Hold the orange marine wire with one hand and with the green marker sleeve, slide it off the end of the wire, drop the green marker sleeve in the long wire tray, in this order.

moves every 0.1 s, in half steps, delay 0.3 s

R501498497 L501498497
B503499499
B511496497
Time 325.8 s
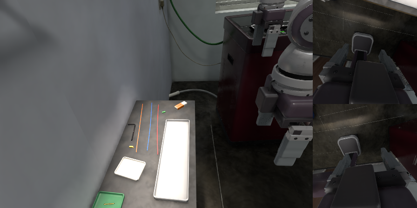C537 R581567403500600500513500599094e628477364 L548580312500600499513501599094e598487280

B521492493
B532488490
B542484487
B551481484
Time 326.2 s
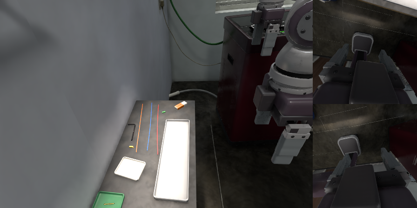C537 R580567405499600500513500599094e626477365 L547579313500600499513501599094e596487281

B557478482
B561476480
B563475480
B565475479
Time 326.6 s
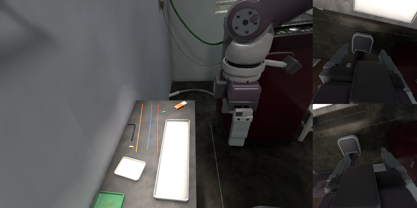C537 R566567417500600500517500598094e613477374 L529580327500600499517501599094e580487291

B563476480
B560477481
B555479483
B547482485
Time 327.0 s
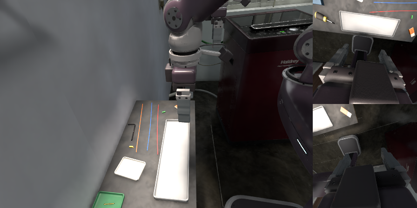C537 R548568436500600500523500597094e593477390 L506580348500600499523501597094e555487309

B539485487
B529489490
B518493494
R504496495 L504498495
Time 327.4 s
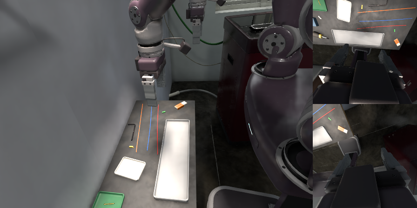C537 R534568452500600500528500596094e576477404 L488580367501600499528501596094e534487325

hold
hold
hold
hold
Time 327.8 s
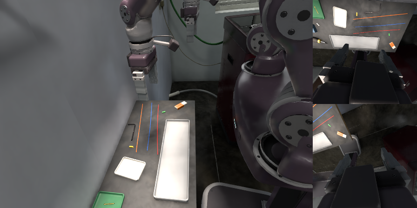C537 R530567457500600500529500596094e570477410 L483580372500600499529501596094e527487332

hold
hold
hold
hold
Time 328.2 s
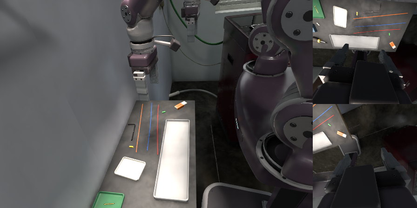C537 R531567457500600500529500596094e570477410 L483580372500600499529501596094e527487332

hold
L501502502501498502487
L503514517505492504500
L505530536507486508469
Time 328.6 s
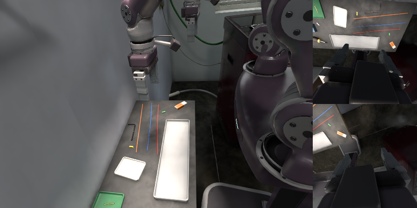C537 R531567457500600500529500596094e570477410 L483580372500600499529501596094e527487332

L508544553507480512500
L510554564507476517480
L510562568504474519500
L511566573502472520483
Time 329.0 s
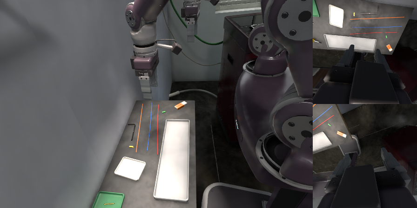C537 R531567457500600500529500596094e570477410 L484584377497600502522499598063e526488334

L511570570499472522500
L512572567496472521490
L511568561497476518500
L510566552498478515500
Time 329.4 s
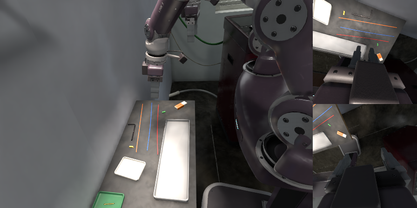C537 R531567457500600500529500596094e570477410 L485598392483599501503500600026e526496345

L507560540500484512500
L504558530501488509500
L503556524502490508500
L503554521504492507500
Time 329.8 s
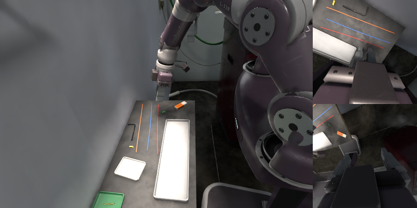C537 R531567457500600500529500596094e570477410 L487612404472596493486503599016e527509360

L502544515504494507500
L502532511
L503516505
L502504499501500502500
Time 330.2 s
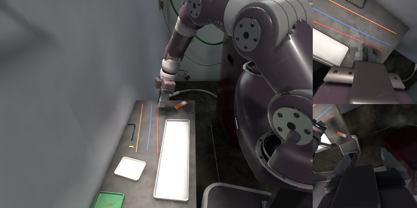C537 R531567457500600500529500596094e570477410 L487624409468594492479501598016e527520368

hold
hold
hold
hold
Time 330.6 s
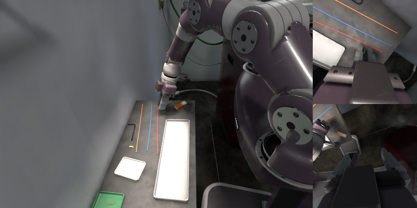C537 R531567457500600500529500596094e570477410 L488627410467594492478500598016e528524370

hold
L502496496
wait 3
L501500497
L499504498500498500500
L499508498500496500500
L500508500502494499500
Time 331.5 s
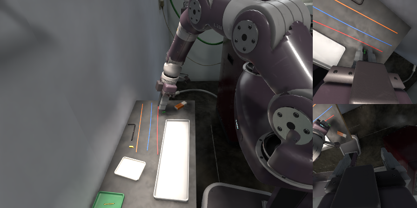C537 R531567457500600500529500596094e570477410 L488627410466594492478500598016e528524369

L498508501
L497508499501496502500
L499508498501496502500
L501508497500496500500
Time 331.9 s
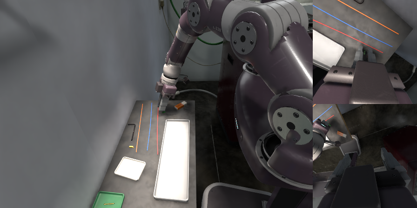C537 R531567457500600500529500596094e570477410 L487628410467594491476500597016e527526370

L501508497
L499508498
L502508499
L502506499
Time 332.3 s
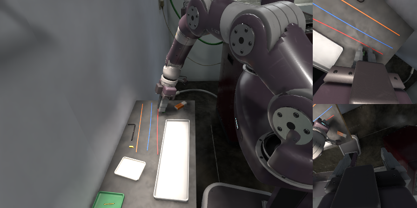C537 R531567457500600500529500596094e570477410 L487631410467594491473500596016e527528371

L502506499
L501506497
L501506497
L501506497
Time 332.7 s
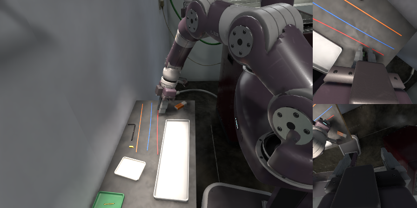C537 R531567457500600500529500596094e570477410 L487632410467594491473500596016e527529371

L501506497
L502506499
L501498497
hold
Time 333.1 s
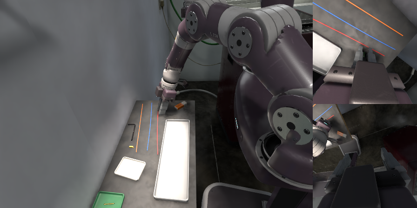C537 R531567457500600500529500596094e570477410 L487634410467594491473500596016e526530372

L502498499
hold
hold
hold
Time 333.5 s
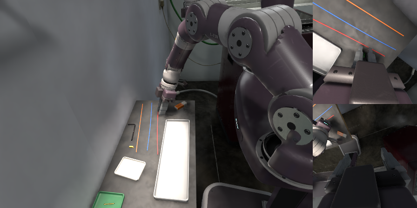C537 R531567457500600500529500596094e570477410 L487634410467594491473500596016e526531372

L501498497500500500495
hold
hold
L502498499501500502497
hold
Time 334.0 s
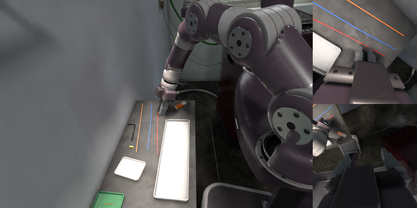C537 R531567457500600500529500596094e570477410 L487634410467594491473500596016e526531372

L502498499500500500497
L501498497
hold
L501498497502500499505
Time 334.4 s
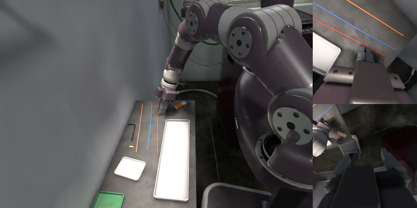C537 R531567457500600500529500596094e570477410 L487634410467594491473500596006e527531372

hold
L502494499
L502486499
L501480497
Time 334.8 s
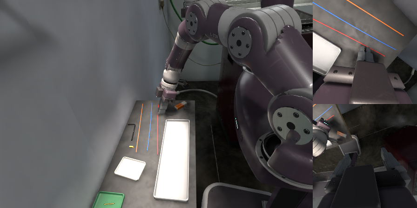C537 R531567457500600500529500596094e570477410 L487634410467594491473500596005e526531372

L501474497
L501468497
L501472497
L501480497
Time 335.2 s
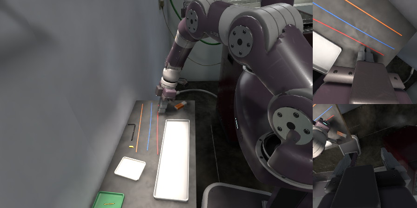C537 R531567457500600500529500596094e570477410 L487632411467594491473499596005e526529371

hold
L502496499
hold
hold
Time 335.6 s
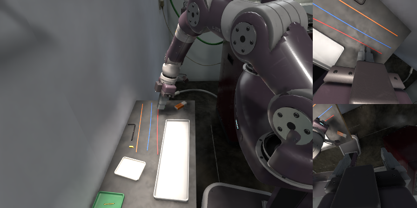C537 R531567457500600500529500596094e570477410 L487627410467594491473499596005e527525370

R499498494500504500493 L500494488506494499500
R497500490500506500484 L496490477513490499500
R494500485500510500500 L494486466517486497500
R490500483500512500488 L493484460520482495500
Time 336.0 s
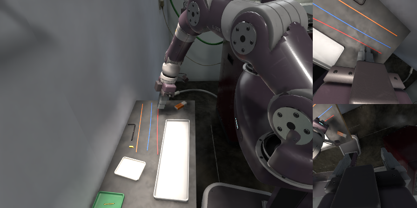C537 R531567457500600500529500596092e570477410 L487627410467594491472499596005e527525370

R488500479500514500500 L492482456521480492500
R486502476500514500488 L489482451520478491500
R482504473501516502500 L489482446519474489500
R481506472501518502488 L489482442519470489500
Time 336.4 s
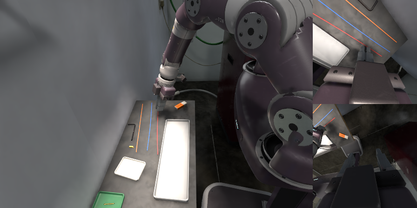C537 R529568454500600500537500593066e569477410 L485625404470595501461488591005e525519364

R479506468500520500500 L488482437516470488500
R478506467500520500488 L487484435513470487500
R475506466500522500500 L486484434511468487500
R474508464500522500491 L485486432509468488500
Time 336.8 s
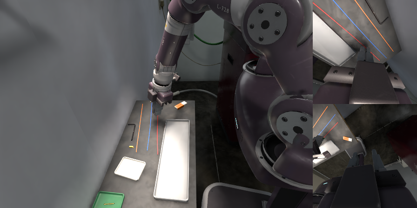C537 R525569449500600500548500588042e569477408 L483621393477597509444479580005e522510355

R473508462500522500500 L487490431507468489500
R474510460501522502495 L488492433505468492500
R473510458499522503500 L487494435504468495500
R471510459499522503500 L486496436503468498500
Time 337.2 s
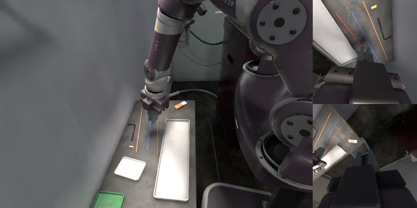C537 R519571442501600500561499579021e566478407 L480618379483598513425479563005e518505346

R471512459498522501500 L485498435504468500500
R471514459500522500500 L483500431506466503500
R466520455500524500500 L480500426510462508500
R463524450498526501497e482504497 L478500424510462513500e507500454
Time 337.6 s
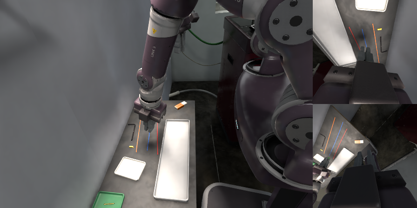C537 R513574434500600501573500568016e564478406 L477618366483598513412479544005e515501338

R458534441498528501500e456510493 L477500423514462515500e535518437
R456540438501528502500e470504497 L477500425513464518500e559534430
R463536450501522502500e455514491 L481500441511474514500e561538443
R473530462498516501500e476508495 L487500459507482512500e550534459
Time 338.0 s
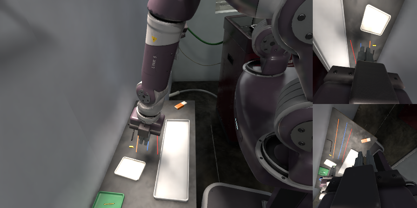C537 R505579425501600500584499554013e558480405 L473618352474595515406472517005e514500330

R478524471498512501500e470510492 L490498471506486510500e543528470
R479522473498512501500 L493500476505488509500e527518479
R478522471499514503500 L492498475506488510500e511506487
R467536457499520503500e487506494 L488500463506484515500e508506486
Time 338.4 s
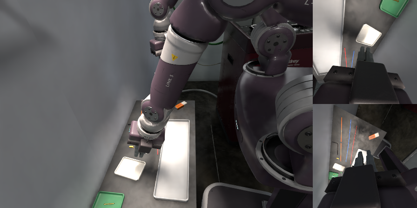C537 R498586415501600500591499541013e549483403 L470619341462591516407462498005e525506318

R453552437500526500500e440532477 L484500454509480523500e507508484
R445566426500530500500e424546470 L485500455511480526500e499510487
R443568422500530500500e426552465 L487500466510484529500e489508493
R446568428499528503500 L489502478506488534500e480516505
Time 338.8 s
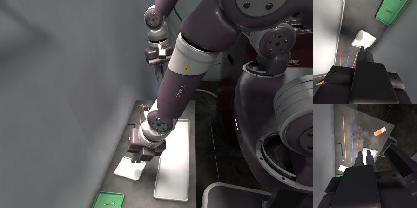C537 R492592407500600500596500529013e543486401 L468619335453587516412455486005e528509315

R449564433499524503500 L490500483498488540500e473526518
R454560439499520503500 L491498485488486547500e463538540
R457556444499516503500 L493498483476482554500e455554566
R463548452499512503500e477532481 L493496481464476554500e460574586
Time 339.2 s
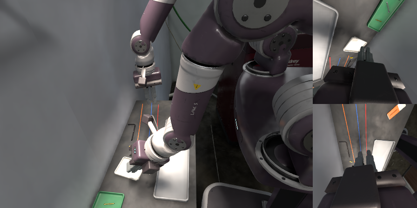C537 R480607392501600501600499508013e528497394 L464619329434573515426438474005e527511313

R469542460498508501500e470544476 L496496481456472552500e471586601
R475536466e472542480 L500494484456472543500e484584595
R478536471e479540484 L505496488458474534500
R479532473e482536485 L505496492469480523500
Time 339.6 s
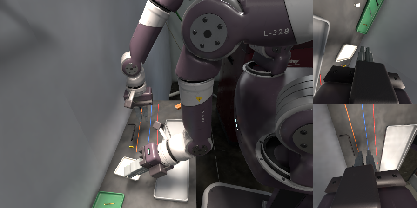C537 R471618381501600501600499498013e518508387 L462619325412547494455413480005e519522325

R483530475e482536485 L505498497481488511500
R485526479499500503500e487530489 L502498499493494504500
R486524480e487530489 L501498502498498501500
R491518485e491524493
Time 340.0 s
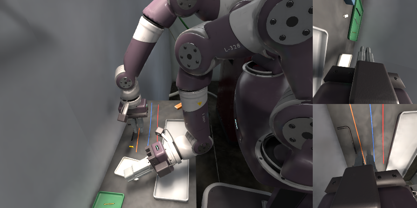C537 R466625375501600500600499497013e513517383 L462619323407524471476403498005e518536340

R495512491
R500506496
hold
hold
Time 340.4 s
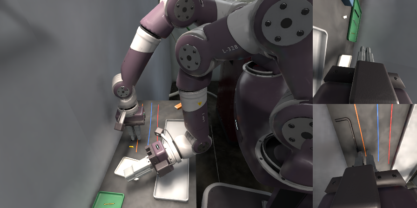C537 R463630371500600500600500497013e511523381 L462619323408521468478403500005e518538341

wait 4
R503496501 L502500503
hold
L503498501
hold
